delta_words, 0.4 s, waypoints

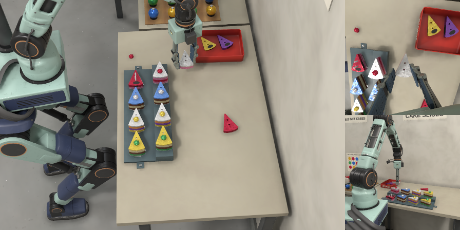R 18 1269 1118, -1 100 0, 91 1 41, 47. Base. Camera 1365, -1 82 57, 100 2 0

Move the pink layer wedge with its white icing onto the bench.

R right 10 down 62 away 2 tipright 1 close 4 B500500500
